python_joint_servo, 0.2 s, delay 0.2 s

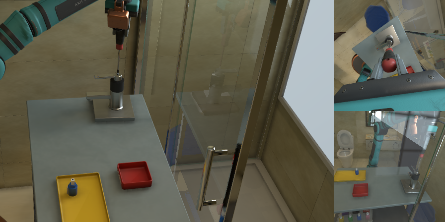R joints -38 13 60 0 108 133, 604 417 1194, 0 0 -100, 100 -9 0, 31. Base. Camera 644 -1308 2104, 7 81 -58, 99 -2 11
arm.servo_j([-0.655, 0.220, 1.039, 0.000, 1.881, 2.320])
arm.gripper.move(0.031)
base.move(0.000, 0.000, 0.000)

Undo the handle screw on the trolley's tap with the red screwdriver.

arm.servo_j([-0.654, 0.218, 1.054, 0.002, 1.870, 1.998])
arm.gripper.move(0.021)
